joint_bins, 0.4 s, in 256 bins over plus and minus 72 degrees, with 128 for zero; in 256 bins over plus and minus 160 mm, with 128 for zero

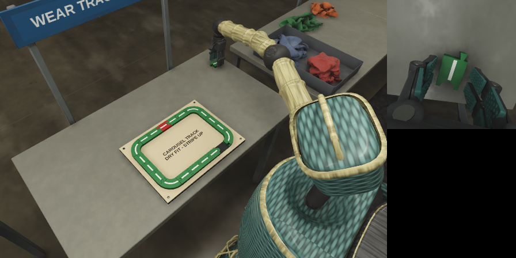R joints 103 42 38 34 -47 -76 -94, 910 -721 39, 0 0 -100, 97 -24 0, 59. Torso joints 635. Base. Camera 83 425 1090, 42 -47 -78, -75 -67 0

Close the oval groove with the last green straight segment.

127 128 128 128 128 129 128 135 128 128 128 128
